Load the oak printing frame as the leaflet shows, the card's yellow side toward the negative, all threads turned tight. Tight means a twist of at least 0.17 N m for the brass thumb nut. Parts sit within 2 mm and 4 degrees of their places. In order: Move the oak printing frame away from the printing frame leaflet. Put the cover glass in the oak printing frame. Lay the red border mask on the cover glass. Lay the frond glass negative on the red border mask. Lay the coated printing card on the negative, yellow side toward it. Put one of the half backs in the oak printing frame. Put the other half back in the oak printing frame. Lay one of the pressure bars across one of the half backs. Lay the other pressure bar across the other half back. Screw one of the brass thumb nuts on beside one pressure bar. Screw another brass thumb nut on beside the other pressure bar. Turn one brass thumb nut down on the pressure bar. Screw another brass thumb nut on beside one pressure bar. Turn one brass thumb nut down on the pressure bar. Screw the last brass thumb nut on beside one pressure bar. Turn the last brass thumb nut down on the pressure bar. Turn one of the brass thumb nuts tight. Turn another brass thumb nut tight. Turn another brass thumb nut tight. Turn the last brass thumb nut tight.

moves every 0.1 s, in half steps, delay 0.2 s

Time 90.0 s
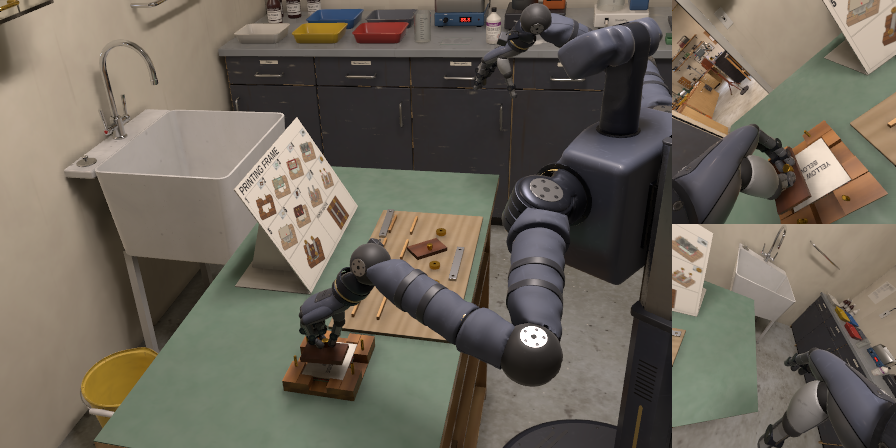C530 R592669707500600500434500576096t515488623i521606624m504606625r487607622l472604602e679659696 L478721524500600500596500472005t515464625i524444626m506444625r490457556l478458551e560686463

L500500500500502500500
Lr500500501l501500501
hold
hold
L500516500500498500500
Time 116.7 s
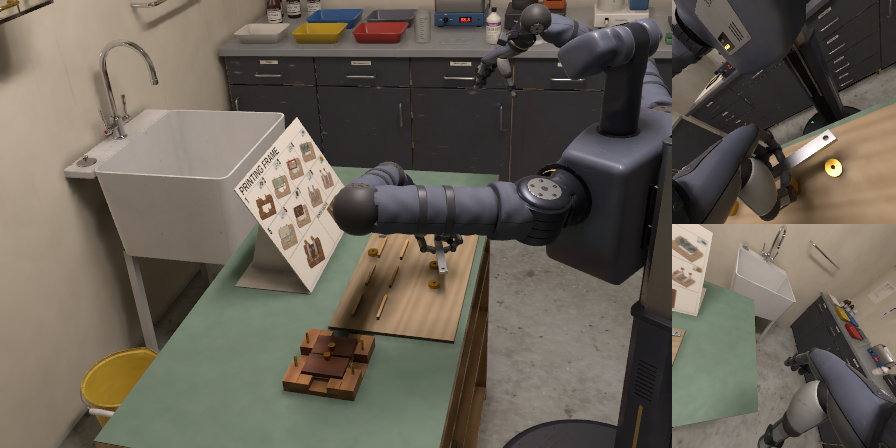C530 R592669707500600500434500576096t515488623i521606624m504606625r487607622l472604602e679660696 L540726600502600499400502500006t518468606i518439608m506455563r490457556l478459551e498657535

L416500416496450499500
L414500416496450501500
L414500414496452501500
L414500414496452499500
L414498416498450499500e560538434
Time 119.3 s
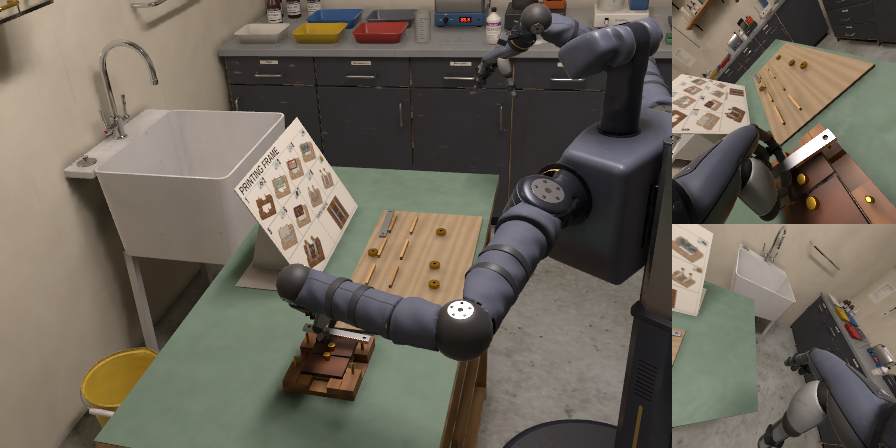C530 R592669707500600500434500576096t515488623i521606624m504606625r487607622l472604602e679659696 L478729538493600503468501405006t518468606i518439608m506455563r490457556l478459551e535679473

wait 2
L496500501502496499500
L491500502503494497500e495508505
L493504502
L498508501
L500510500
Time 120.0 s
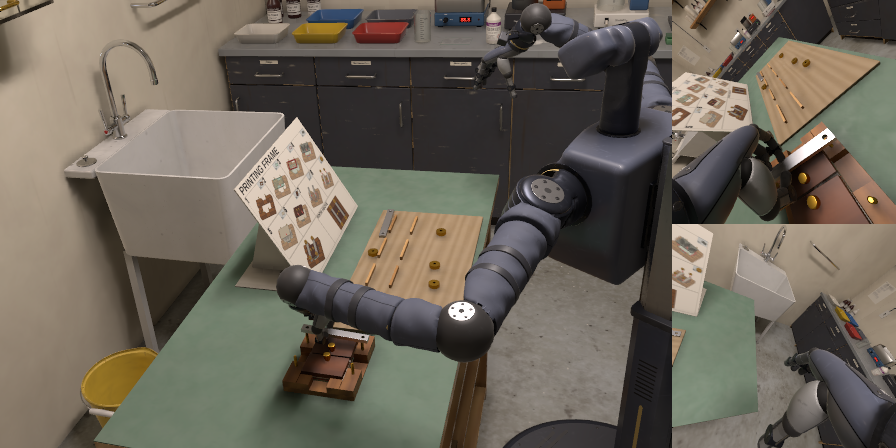C530 R592669707500600500434500576096t515488623i521606624m504606625r487607622l472604602e679659696 L477729538494600504470502405006t518468606i518439608m506455563r490457556l478459551e536680473

L500510500499500498500
L500512500497500495500
L500516500498500493500
L500516500t500492496i502510494
L500514500
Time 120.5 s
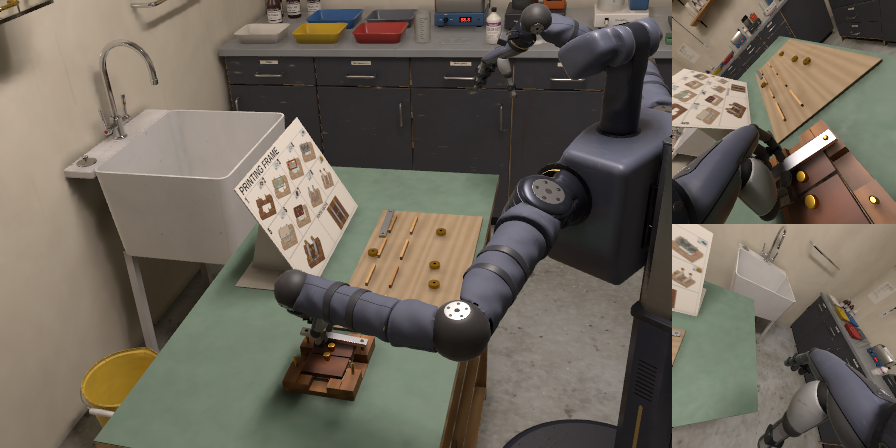C530 R592669707500600500434500576096t515488623i521606624m504606625r487607622l472604602e679659696 L477732538496600503470502404006t518468606i518439608m506455563r490457556l478459551e534680474

hold
hold
hold
L500502500
hold
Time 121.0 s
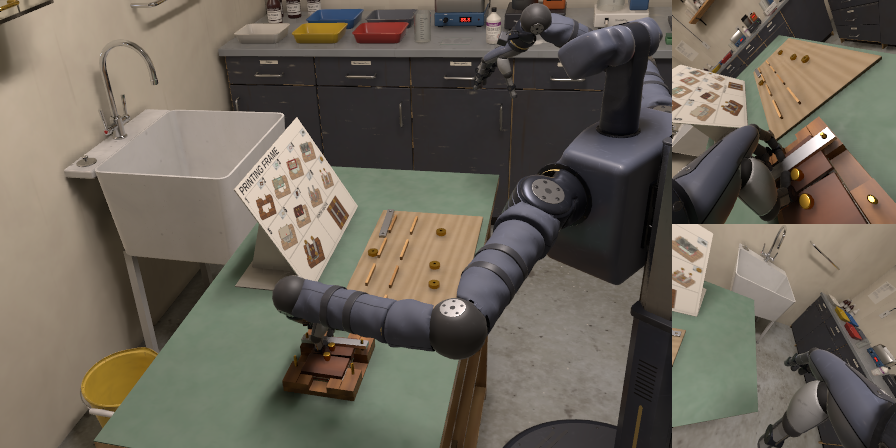C530 R592669707500600500434500576096t515488623i521606624m504606625r487607622l472604602e679659696 L477734538498600502471502404006t518468606i519440608m506455563r490457556l478459551e533680474

hold
hold
Lt500496498i500505497
Lt501500500i500501500
Lt500502500i500499500
Lt500504501i500497500
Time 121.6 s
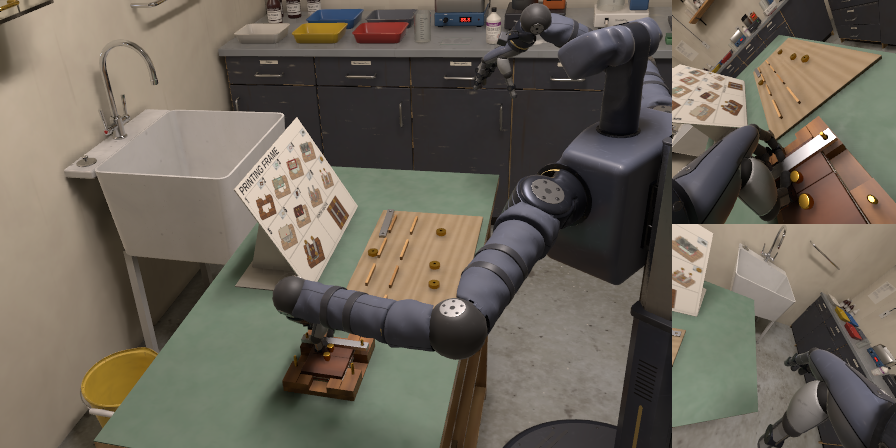C530 R592669707500600500434500576096t515488623i521606624m504606625r487607622l472604602e679659696 L477735538498600502471502404006t518468607i519439608m506455563r490457556l478459551e533680474

Lt499504500i500496499
Lt499505500i499493500m500501503r500501502l500501501
Li499495500m500500506r500504504l500501504
Li499497500m500500506r500501505l500501503
Lm500500506r500501503l501501505
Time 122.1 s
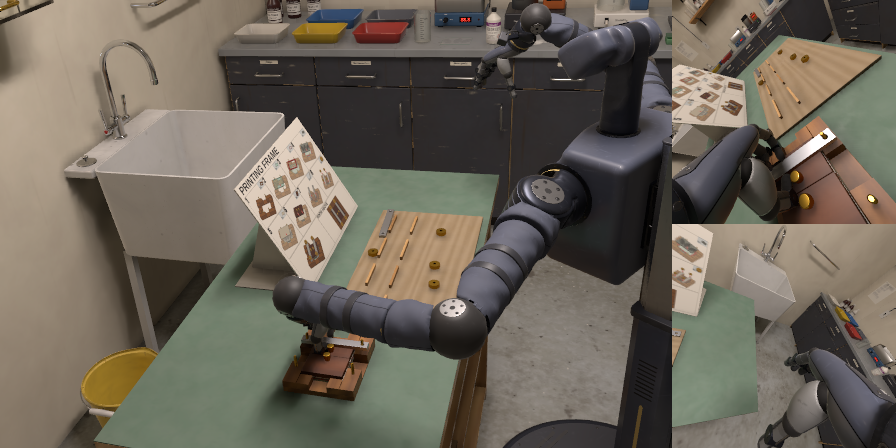C530 R592669707500600500434500576096t515488623i521606624m504606625r487607622l472604602e679659696 L477735538498600503470502404013t517473607i519434608m506456564r490457556l478459551e533680474

Li499500500m500501505r500499504l501501504
L500494500l501501504
L500482500m500500502r500500503
L502476501
L502476501m500500501r500500502
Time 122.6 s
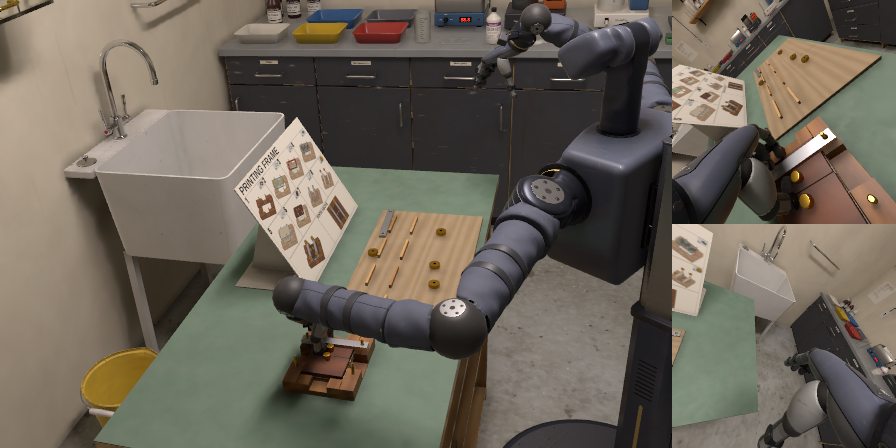C530 R592669707500600500434500576096t515488623i521606624m504606625r487607622l472604602e679659696 L477734538498600503470502404016t517475607i517431608m506457573r490459563l479461558e533680474

L500480500r500501501
Lr500501501
hold
hold
L518500497491498502500t499506500i499493500
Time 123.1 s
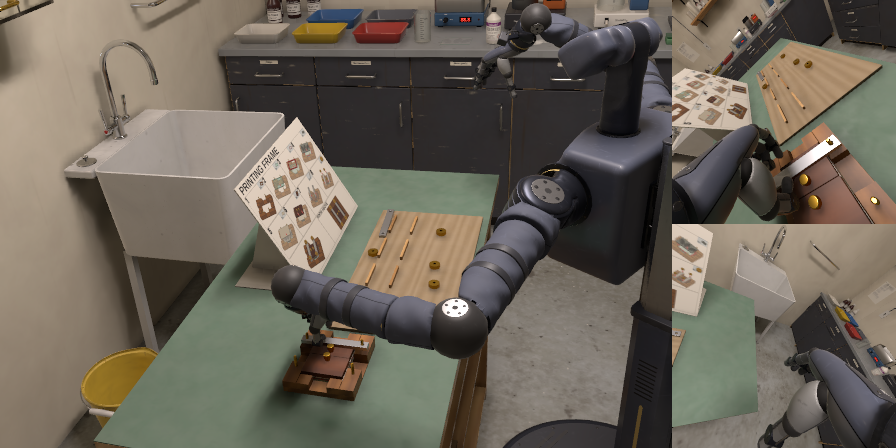C530 R592669707500600500434500576096t515488623i521606624m504606625r487607622l472604602e679659696 L477729538498600503470502404017t517475607i517431608m506457574r490460566l479461559e534679474

L535500495484498504500
L546500492479500507500
L548500493478498506500
L535506495484498504500
L518510497491500502500
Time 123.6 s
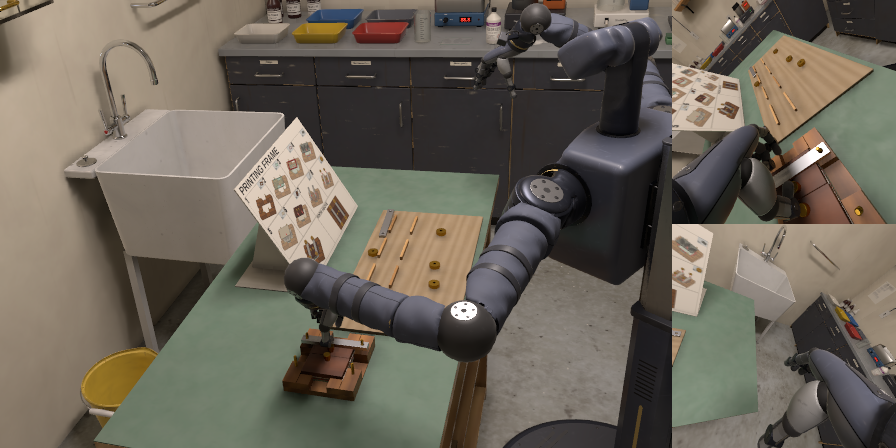C530 R592669707500600500434500576096t515488623i521606624m504606625r487607622l472604602e679659696 L483729537495600493471491405025t516481607i516425608m506457574r490460566l479461559e537679472

L507508498
hold
L500500500500500500500
L500500500
hold
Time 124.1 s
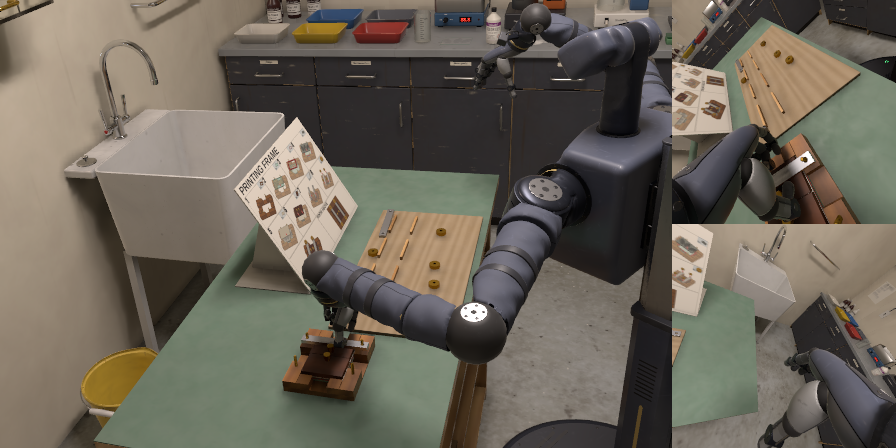C530 R592669707500600500434500576096t515488623i521606624m504606625r487607622l472604602e679659696 L487731535493598484472483405026t516481607i516424608m506457574r490460566l479461559e540679470

hold
L503486513500496500500t501495500i501505500e500506500
L506472531502490501500
L512476568504478501500i501505500
L521490602504466501500i500502500
L526498628503456503500
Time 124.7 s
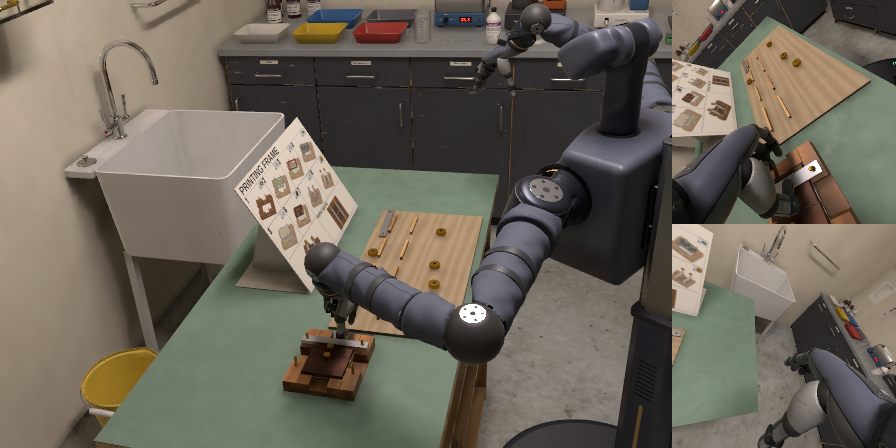C530 R592669707500600500434500576096t515488623i521606624m504606625r487607622l472604602e679659696 L488727540493599485478484404020t517477607i517429608m506457574r490460566l479461559e539679470

L527500641505452504500t500502499i500501499e439480539
L530500645508452502500t500499499i501503499m500500499r500500499
L530498645510450503500t500499500i500501500m500499500r500500501
L530500644507452504500t500498500i500502500m500500499r500499500
L531500642507452504500t500500501i500498500m500500501r500500501
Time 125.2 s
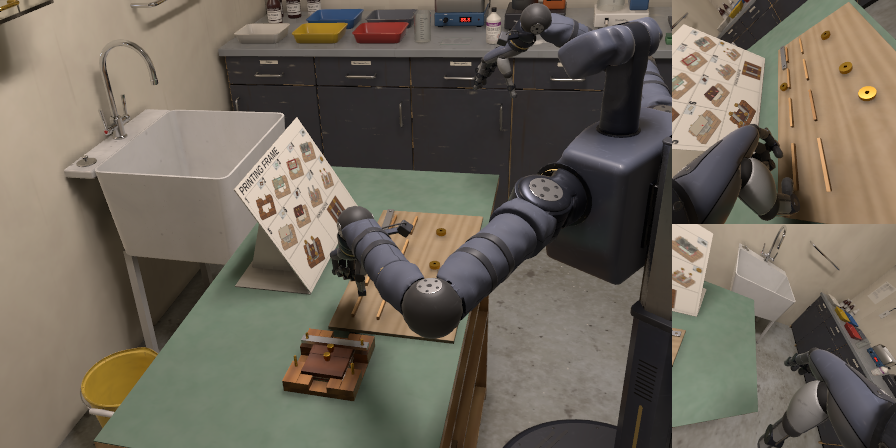C530 R592669707500600500434500576096t515488623i521606624m504606625r487607622l472604602e679659696 L496727575498599486519487403017t517476606i518432607m506457574r490460565l479461559e525673480

L530500644507452504500t500501500i500498500
L530500645509452505500t500501500
L529498647509450505500e446466686
L530498645507450504500e467472690
L530498645507450504500e493484695
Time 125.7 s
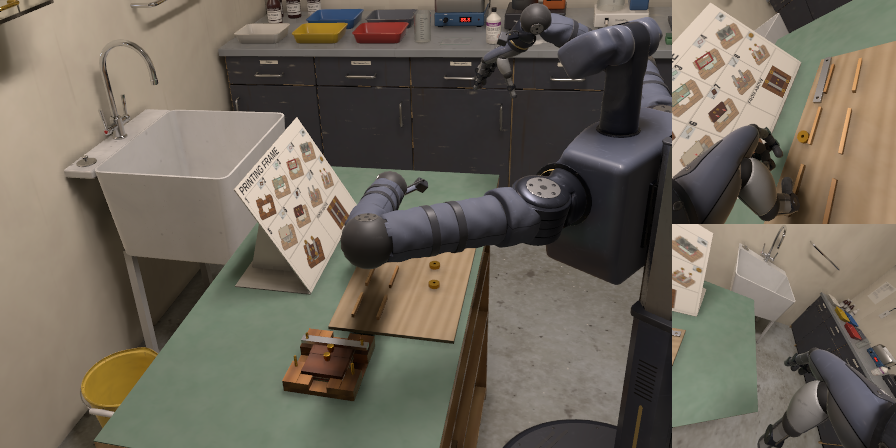C530 R592669707500600500435500576096t515488623i521606624m504606625r487607622l472604602e679659696 L504727614500600492560494420018t517476607i517430607m506456575r490460566l479461559e502662516

L532500646507450504500e514496687
L532500646507450504500e535502678
L531500642507452504500e554514669
L528502624507458504500e562518642
L523506602506464502500e562516611
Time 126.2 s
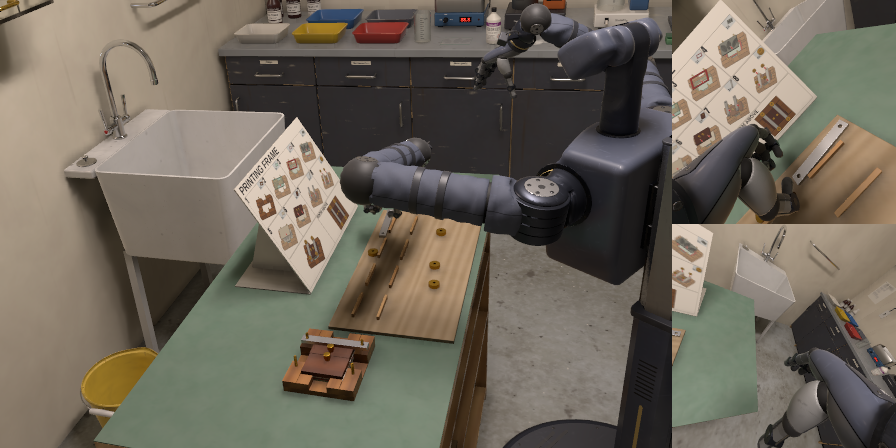C530 R592669707500600500434500576096t515488623i521606624m504606625r487607622l472604602e679659696 L512727654499600497590499456018t517476607i517430607m506456575r490460566l479461559e502659567

L513518564504476501500
L506530531502488501500
L499528510
L498516501
L498506499
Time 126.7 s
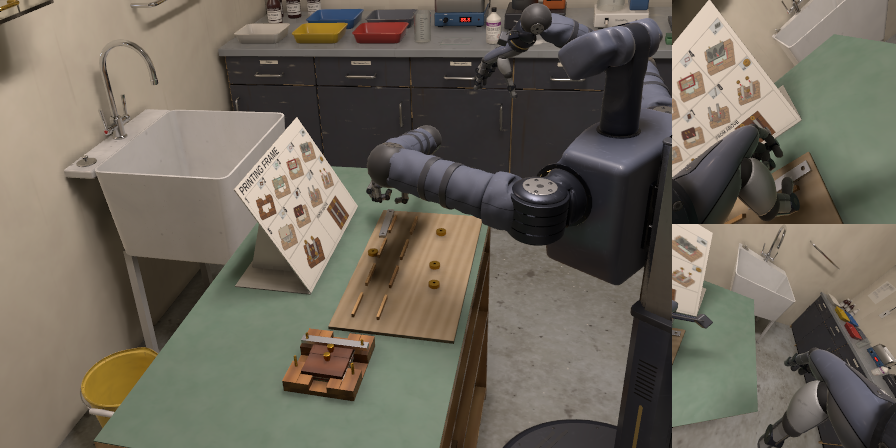C530 R592669707500600500434500576096t515488623i521606624m504606625r487607622l472604602e679660696 L517731674499600500597501478018t517476607i517430607m506456575r490460566l479461559e515664593

hold
hold
hold
hold
L501514498
L502528499
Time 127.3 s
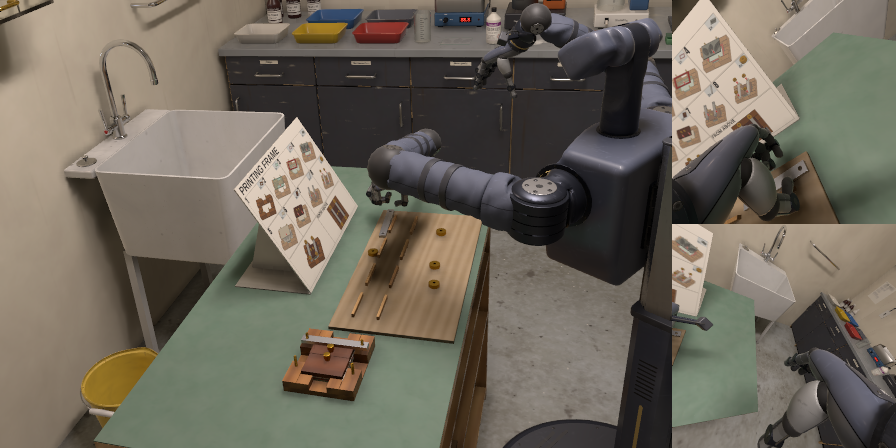C530 R592669707500600500434500576096t515488623i521606624m504606625r487607622l472604602e679660696 L517733674498600500597502478018t517476607i517430607m506456575r490460566l479461559e516665594

L502532499
L500526500
L500520500
L500514500
L500508500
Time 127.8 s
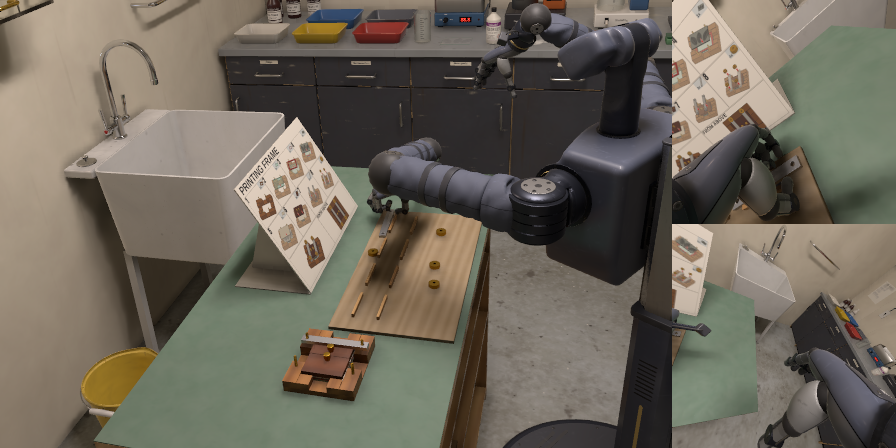C530 R592669707500600500434500576096t515488623i521606624m504606625r487607622l472604602e679660696 L517739674498600500597502478018t517476607i517430607m506456575r490460566l479461559e516669594

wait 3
Lt500499500
hold
hold
Lt500495500i500505501
hold
Li500505500
Li501505500
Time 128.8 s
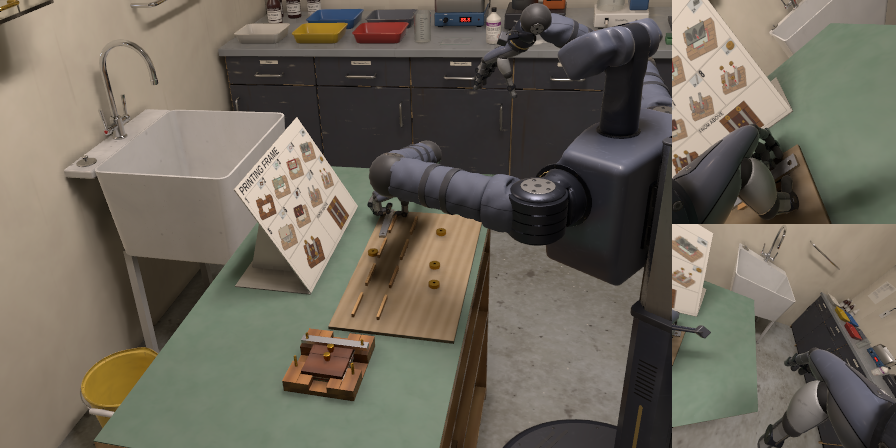C530 R592669707500600500434500576096t515488623i521606624m504606625r487607622l472604602e679660696 L517741674498600500597502478014t517473607i517433608m506456575r490460566l479461559e516670594

Li501505500
Lt501498500i501505500
Lt500497500i500505500
Lt500500499i500501499
Lt500497498i500504498m500500498r500500498l500500499
Lt501493497i502507496m500500497r500500497l500500498
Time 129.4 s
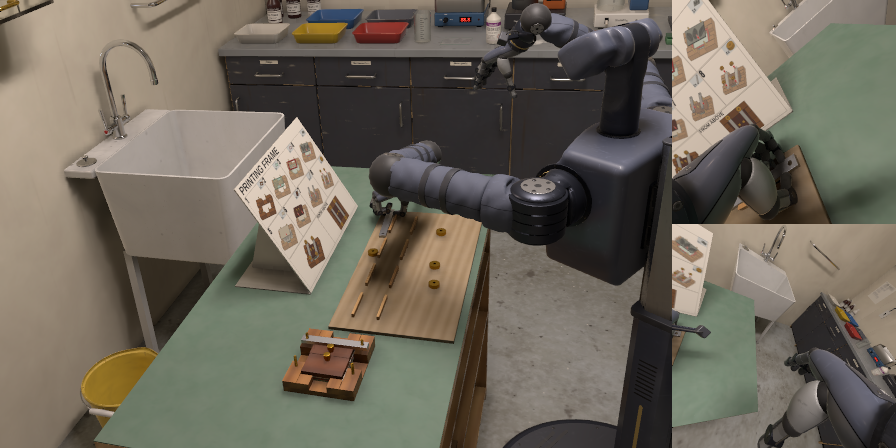C530 R592669707500600500434500576096t515488623i521606624m504606625r487607622l472604602e679660696 L517741674498600500597502478007t517470607i518440609m506456575r490460566l479461559e516670594

Lt501491496i502509495m500500497r500500497l501500497
Lm500500497r500500497
Lt500491496i501511495m500500497r500500497l501499497
Lm500500497r500500497
Lm500500497r500500497l500500498
Lm500500497r500500497l500500498
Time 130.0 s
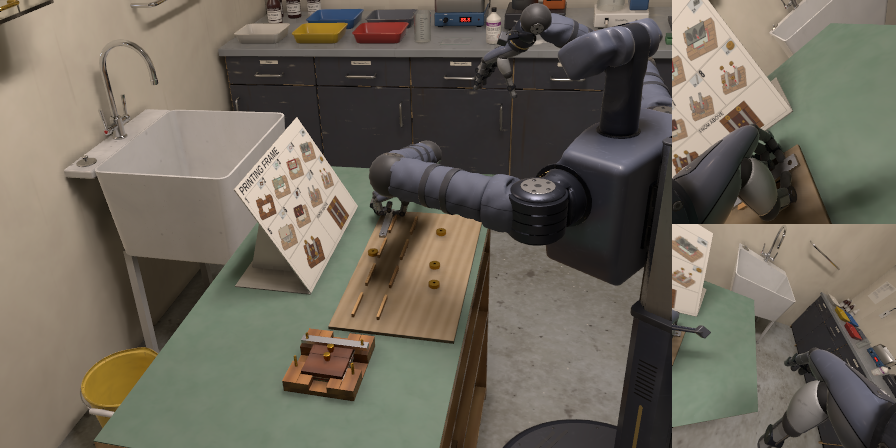C530 R592669707500600500434500576096t515488623i521606624m504606625r487607622l472604602e679660696 L517741674498600500597502478006t518468606i518440608m506456570r490460562l479461556e516670594

hold
L501494498m500500497r500499498l500499498
L501480498
L501466496
L506462493m500499498r499499499l500499499e496470493
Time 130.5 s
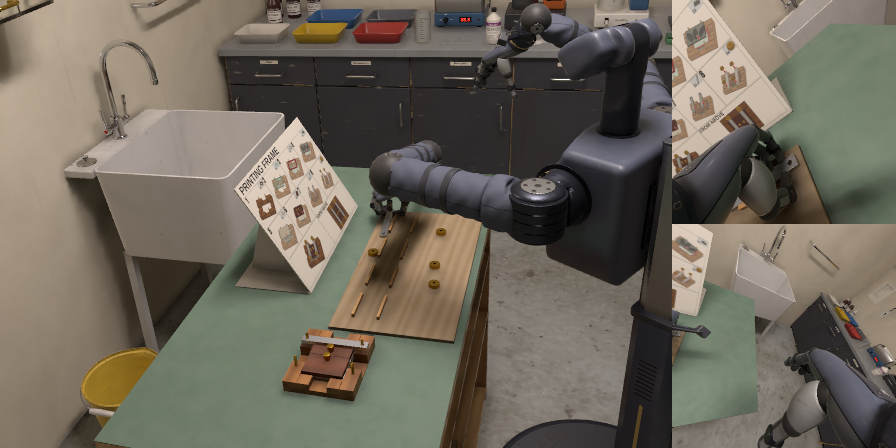C530 R592669707500600500434500576096t515488623i521606624m504606625r487607622l472604602e679660696 L517740673498600500597502478006t518468607i518440609m506456565r491460558l479460552e516670594

L516468482
L527476464
L543484442r500498499
L563492418
L571498410e481494472
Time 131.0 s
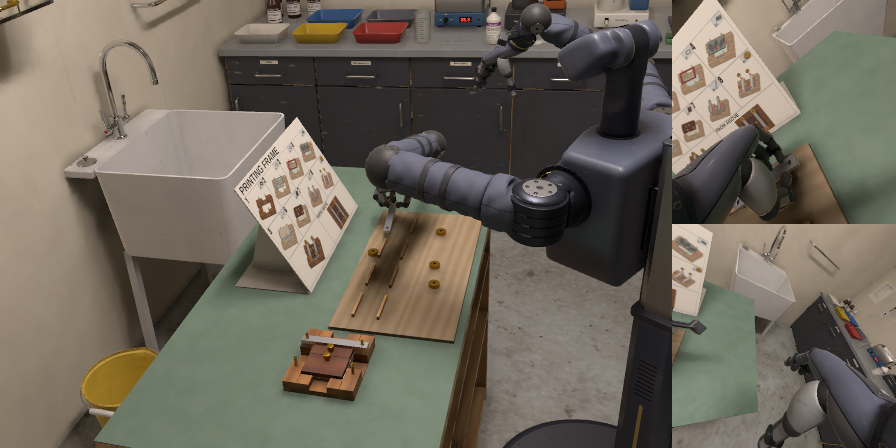C530 R592669707500600500434500576096t515488623i521606624m504606625r487607622l472604602e679660696 L520732669498600500597502478006t517468607i518440609m506455563r490459557l478459551e514664591

L568500413e487494480
L555506430e494498490
L536518454
L520524474498500499500
L510528488
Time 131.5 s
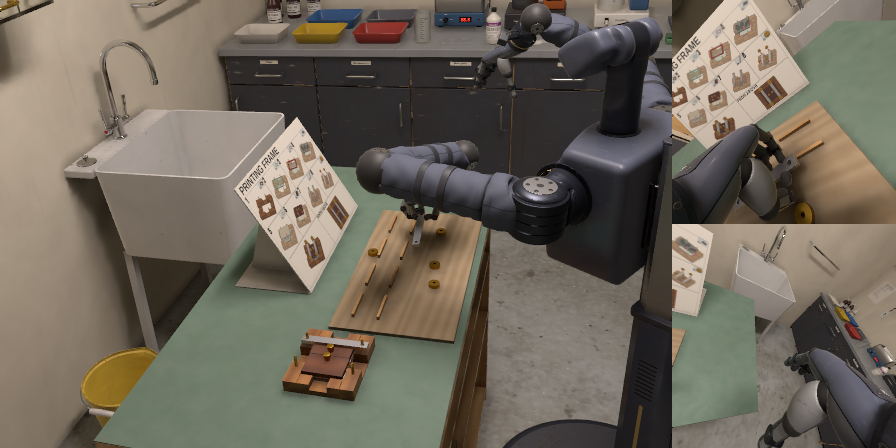C530 R592669707500600500434500576096t515488623i521606624m504606625r487607622l472604602e679659696 L537731648498600501597502477006t517468607i518440609m506455562r490457556l478459551e510663585

L504528495
L501528498
L501522498
L500516500
L500512500
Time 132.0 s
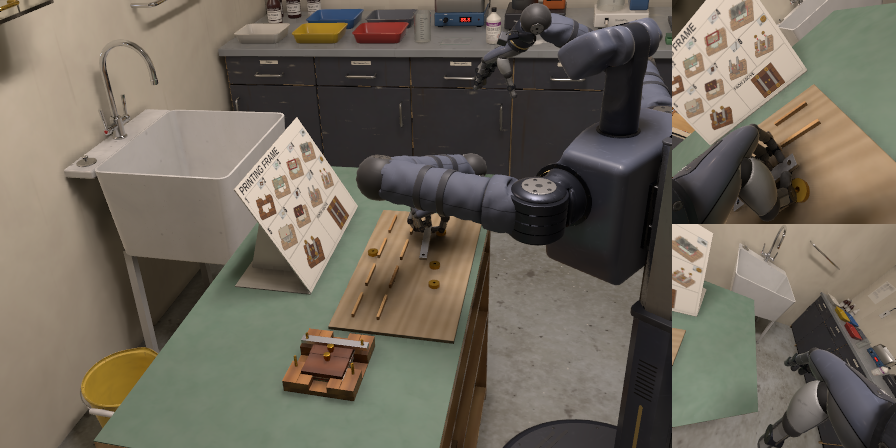C530 R592669707500600500434500576096t515488623i521606624m504606625r487607622l472604602e679659696 L539739644498600500597502477006t517468607i518440609m506455562r490457556l478459551e510667585

hold
hold
hold
hold
hold
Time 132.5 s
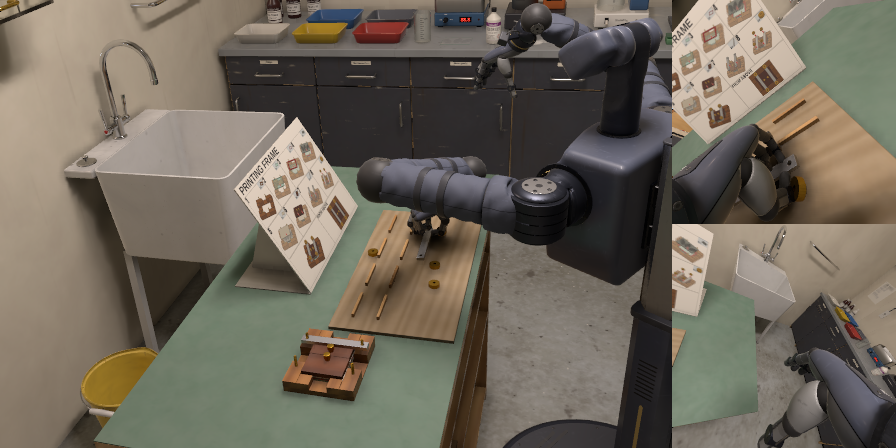C530 R592669707500600500434500576096t515488623i521606624m504606625r487607622l472604602e679659696 L539740644499600501597501477006t516468606i518440609m506455562r490457556l478459551e509668585

L499500502500500500500
hold
hold
hold
hold
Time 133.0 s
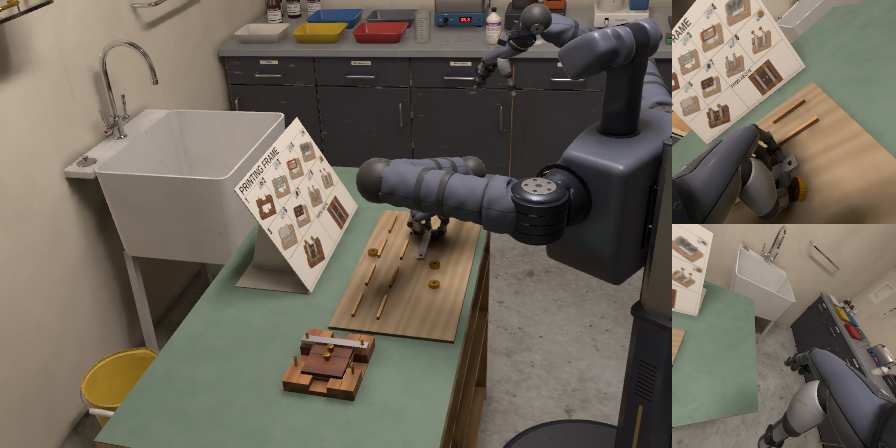C530 R592669707500600500434500576096t515488623i521606624m504606625r487607622l472604602e679660696 L539740644499600500597501477006t516468607i518440609m506455562r490457556l478459551e509668585

L500500500500500500500
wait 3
Lt501495498i502508496
Lt500499499i500502499
Lt500501500i500499500
Lt500503500i500497500
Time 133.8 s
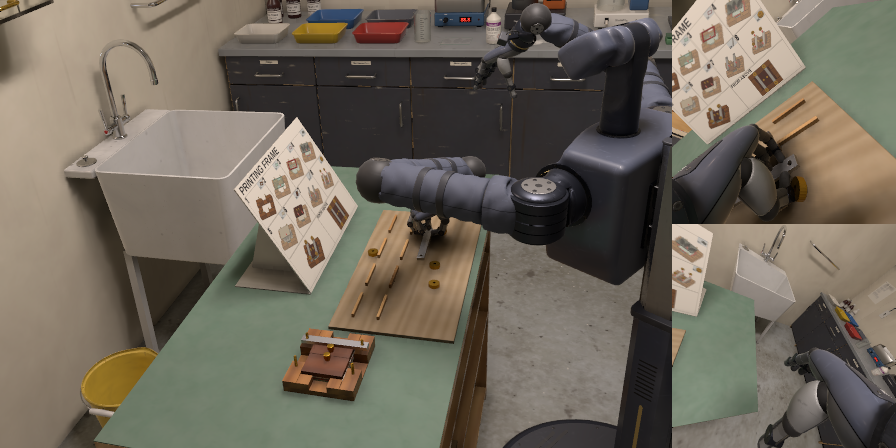C530 R592669707500600500434500576096t515488623i521606624m504606625r487607622l472604602e679659696 L539740644499600500597501477006t517468607i518440609m506455562r490457556l478459551e509668585

Lt500504501i500497500
Lt500506500i499494499m500500501r500501501l500500501
Lt500509500i499493499m500501506r500503503l500501503
Lr500502506l501503504
Lt500503500m500500506r500501506l501502505
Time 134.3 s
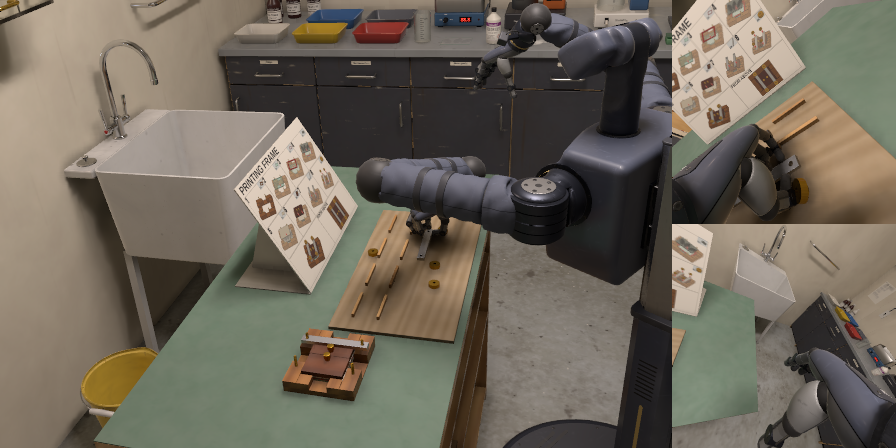C530 R592669707500600500434500576096t515488623i521606624m504606625r487607622l472604602e679659696 L539740644499600500597501477012t516472607i518435609m506455563r490457556l478459551e509668585

Lt500499500m500500506r500500503
L500496500r500500502
L500484500499500502500i500499499m500500503r500500502l500500502
L500468500t500498500r500500502
L501454496i500501500r500500502l500500502
